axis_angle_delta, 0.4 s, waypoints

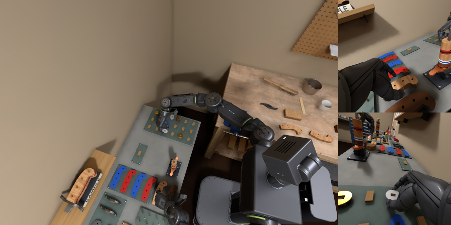R 576 -262 7, -34 25 -91, 54 84 3, 14, tips 13 20 104, 13 57 105, 6 37 59, -9 34 54, -18 33 49. L 474 122 83, 0 -40 -92, -99 12 -5, 24, tips 13 -14 104, 13 -64 106, 6 -36 62, -8 -34 55, -18 -33 50. Base. Camera 409 237 1122, 14 -50 -86, -97 -25 -1

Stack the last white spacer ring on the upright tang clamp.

right position: -1.0 1.9 3.8; rotation: 0.00 -0.01 -1.00 8.1; gripper: 0.0; thumb: 0.1 1.3 -0.3; index: 0.1 -1.4 -0.4; middle: 0.0 0.0 -0.4; ring: 0.0 0.0 -0.3; little: 0.0 0.0 -0.3
left position: 0.0 0.1 0.0; thumb: 0.0 0.0 0.0; index: 0.0 0.0 0.0; middle: 0.0 0.0 0.0; ring: 0.0 0.0 -0.1; little: 0.0 0.0 0.0
base: 0.0 0.0 0.0
